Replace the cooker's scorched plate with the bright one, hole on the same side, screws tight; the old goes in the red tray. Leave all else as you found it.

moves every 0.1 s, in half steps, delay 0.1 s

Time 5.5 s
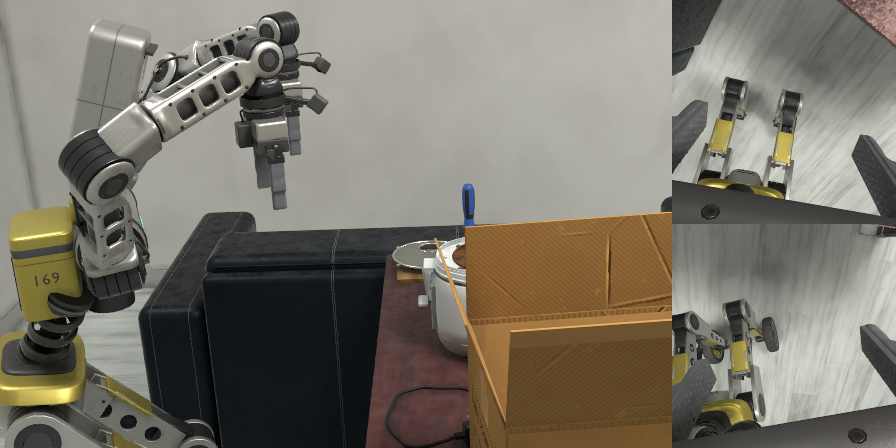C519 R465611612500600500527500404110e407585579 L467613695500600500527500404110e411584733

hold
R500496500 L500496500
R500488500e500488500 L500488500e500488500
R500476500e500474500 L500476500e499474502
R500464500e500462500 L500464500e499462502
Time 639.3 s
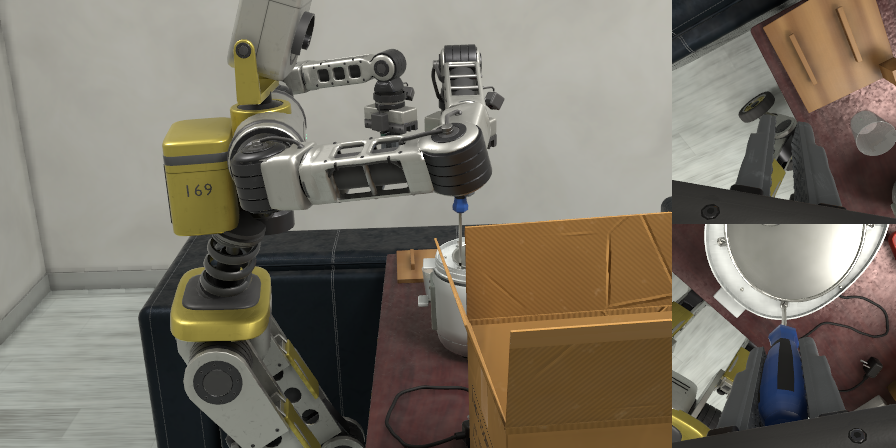C519 R542624641498600503579503439024e533588570 L518643754499600500572500431015e453599783

R492510512490512493500e504476522
R493510510491532495500e499468516 L502500501
R499510502498558499500e496478501
R505510491507574504500e491496476
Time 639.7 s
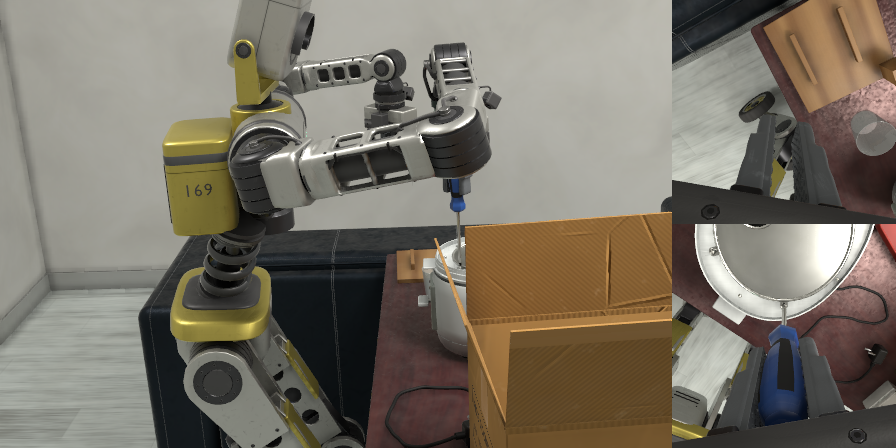C519 R540624643502600497565496424024e533581573 L518643754499600500572500431015e453599783

R507510485513580506500
R504510489510592503500
R499510496502604501500
R497510501497610501500
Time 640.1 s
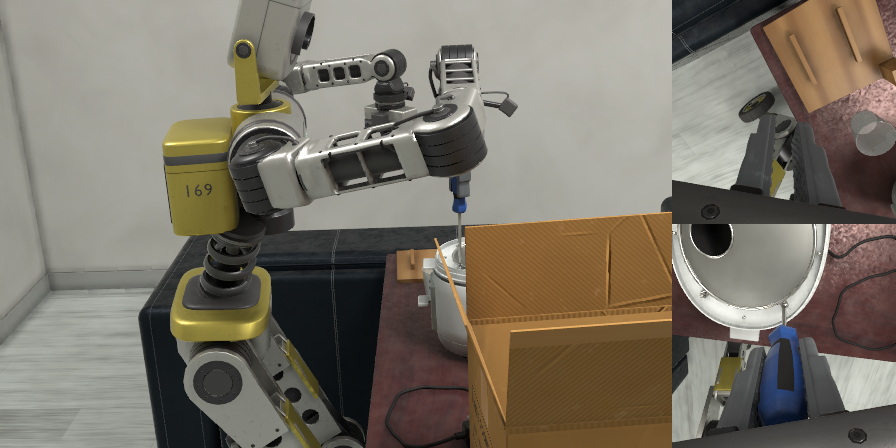C519 R541624640500600503518503402024e531581568 L518643754499600500572500431015e453599783

R497510501499612502500e494480500
R498510499500612500500e492478498
R496510501500612500500e492480498
R497510501500612500500e493480502
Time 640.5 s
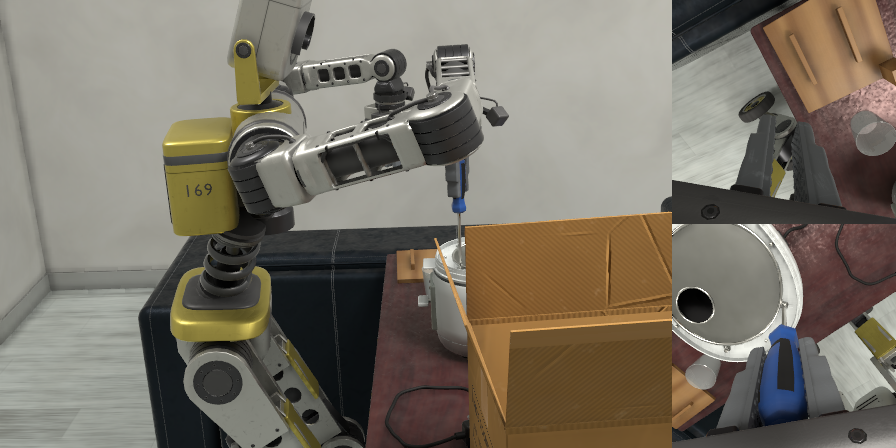C519 R541624640502600502442502419024e530577569 L518643754499600500572500431015e453599783

R497510501500612500500e493480502
R499510502502612501500e494480505
R499510502502612501500e498488506
R499510504500614500500e500492508
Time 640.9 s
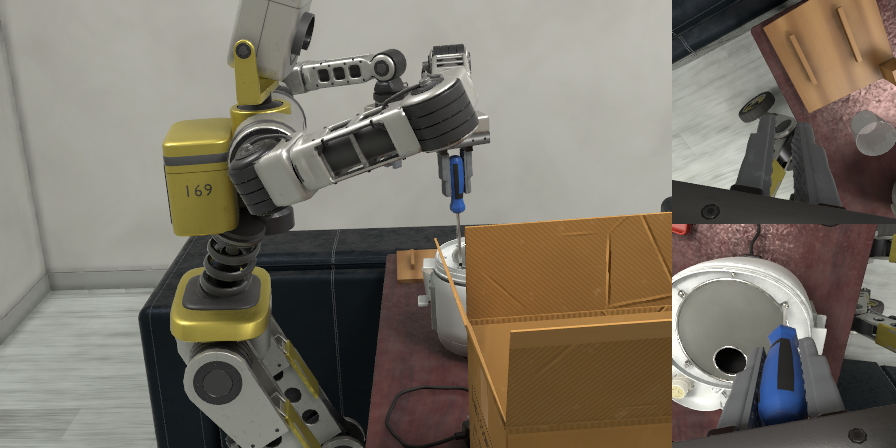C519 R540624641503600500401503486024e528572569 L518643754499600500572500431015e453599783

R499510504500614500500e498488508
R501510504502612501500e494482506
R501510503502612501500e494480506
R503510503502612501500e493480508
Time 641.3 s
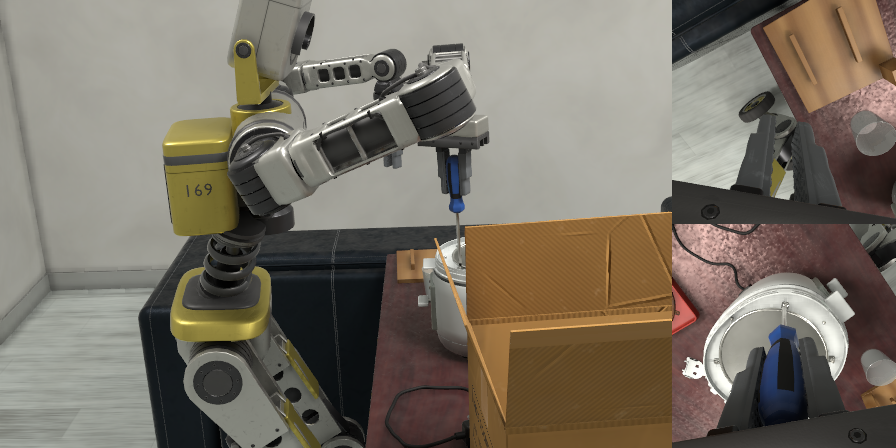C519 R540624641502600498421503562024e527568571 L518643754499600500572500431015e453599783

R503510503502612501500e491480508
R503510503500612500500
R503510503500612500500
R504510501500612500500
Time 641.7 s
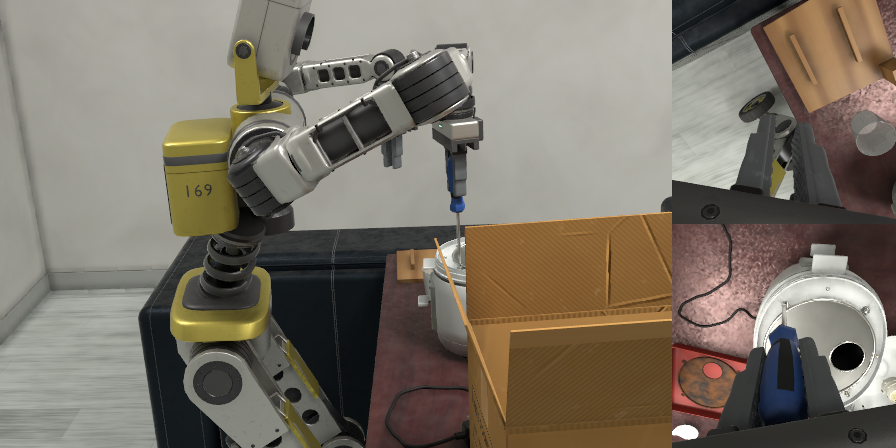C519 R540624642500600497490503599024e525563573 L518643754499600500572500431015e453599783

R504510499502614501500
R504510499503614499500e484474503
R503510499500610500500
R503510499500598500500e482472509
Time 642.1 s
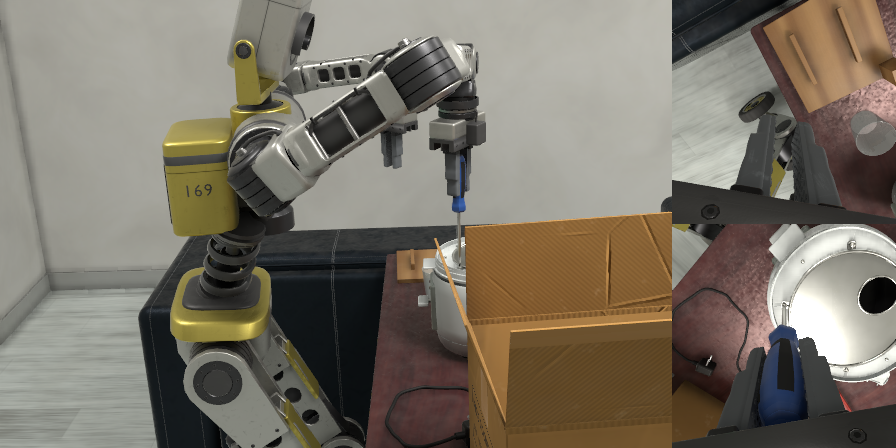C519 R541624642498600498573503569024e522557575 L518643754499600500572500431015e453599783

R503510499500582500500e482474509
R503510499500550500500e490484505
hold
hold
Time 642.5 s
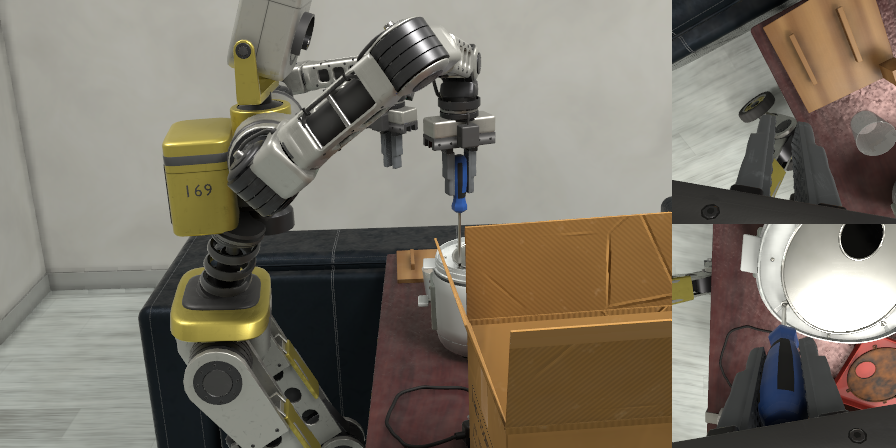C519 R541624642497600499595503530024e519553576 L518643754499600500572500431015e453599783

hold
R500502500500492500500
R500496500502476501500
R500496500502450501500
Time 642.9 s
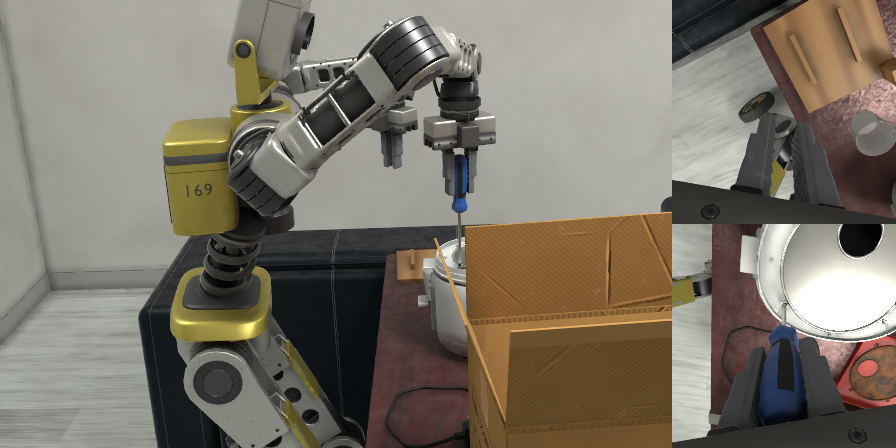C519 R541624642497600499595503531024e519553576 L518643754499600500572500431015e453599783

R501496498502424501500
R501500498504404501500
R501500498504394501500
R499500497504388499500
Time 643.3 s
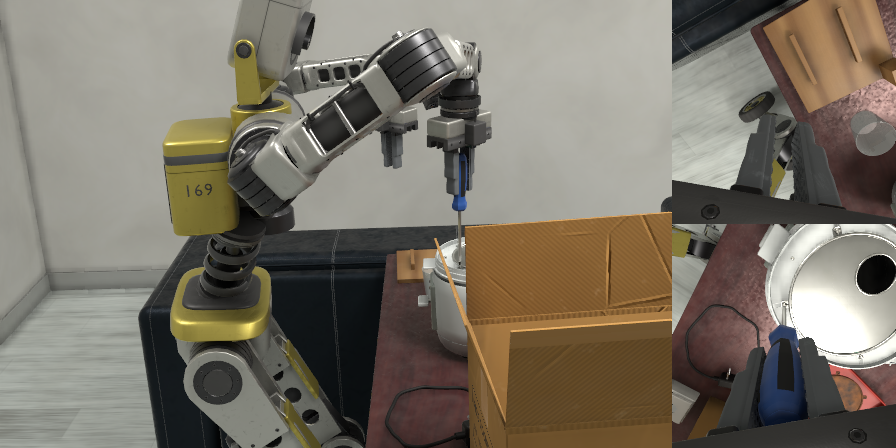C519 R542623642497600499567502575024e522558574 L518643754499600500572500431015e453599783

R499500497504386499500e512526489
R501500498504388499500
R501500498504388499500
R499500497502386501500
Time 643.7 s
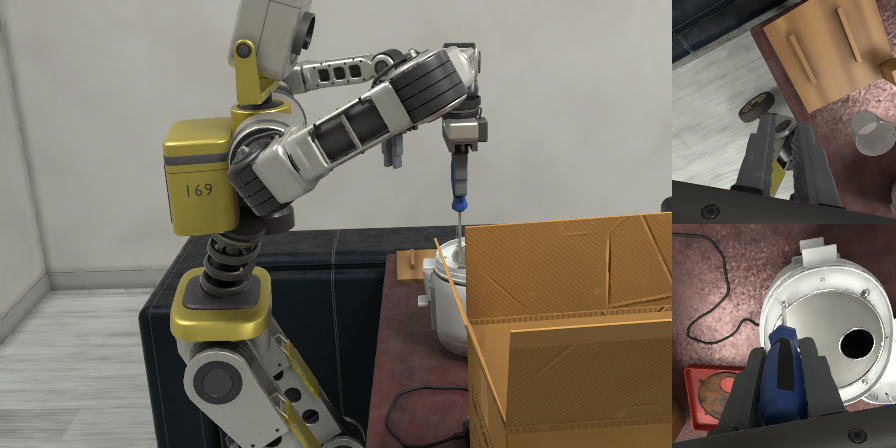C519 R542623641498600500479499598024e526566571 L518643754499600500572500431015e453599783

R501500498503386499500e510524495
R501500498504386499500
R501502498504386499500
R501502498504388499500e508522496
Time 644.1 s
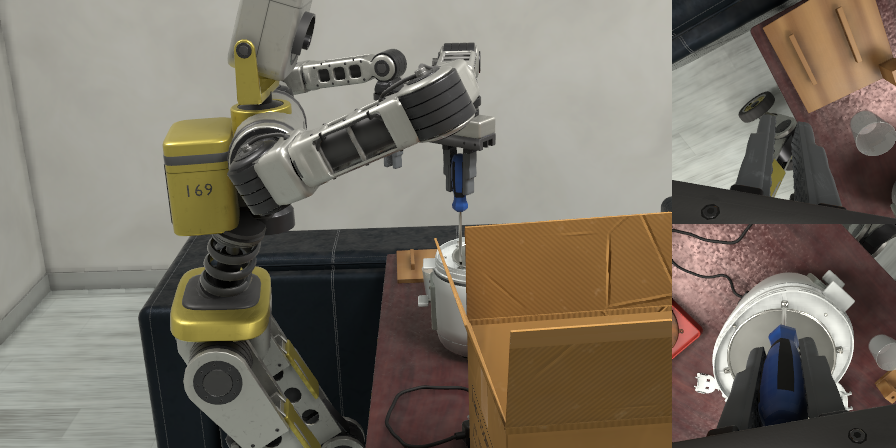C519 R541623641498600501413497549024e528571569 L518643754499600500572500431015e453599783

R501500498504388499500
R500498500503386499500
R500500500503386497500
R502502501503386497500e507520498
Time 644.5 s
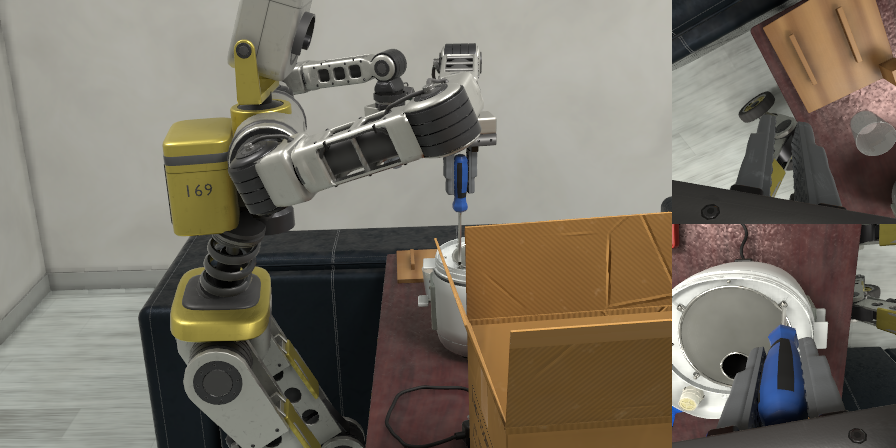C519 R542623640497600502402498478024e529575569 L518643754499600500572500431015e453599783

R501500498503386499500
R500500500503386499500
R500500500505388497500
R500500500503388497500e504518499
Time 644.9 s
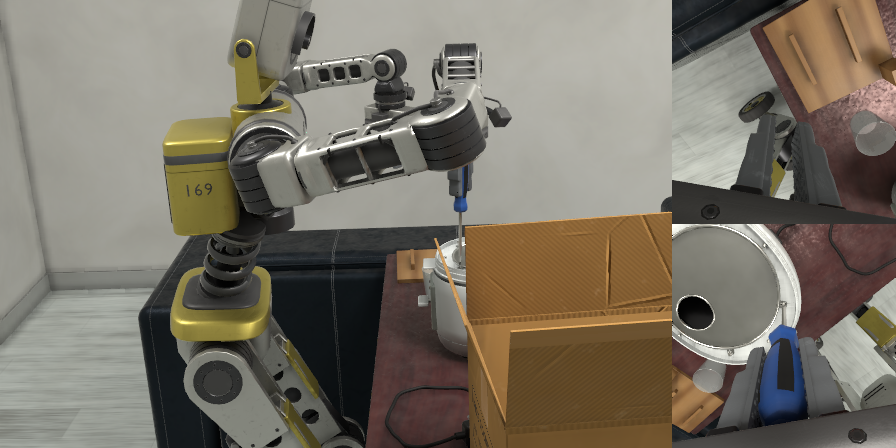C519 R542623640498600502452501412024e531580569 L518643754499600500572500431015e453599783

R500500500503386497500
R499500502503386497500
R499500502503388497500e505516504
R499500502501400496500
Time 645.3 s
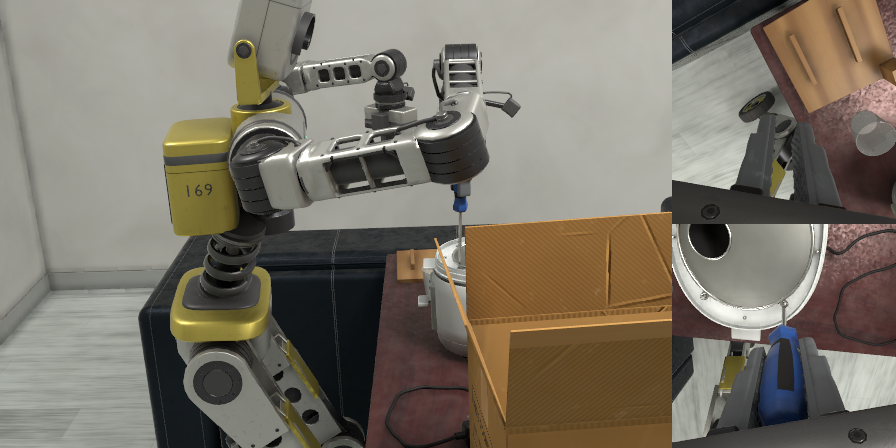C519 R542623640498600503543504410024e532585569 L518643754499600500572500431015e453599783

R500502500501418498500
R500504500500452500500
R500506500500482500500
R500506500
